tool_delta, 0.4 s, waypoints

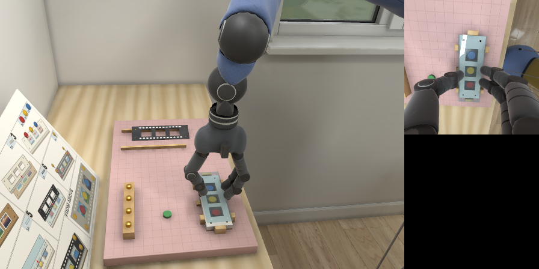R 65 567 646, -1 100 0, 99 1 15, 34, tips 0 -29 177, 15 27 178, -15 28 178. Camera 1502, 3 55 84, 100 -6 0

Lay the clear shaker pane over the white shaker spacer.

R500501506500500501485t500506498i500496499m500496499
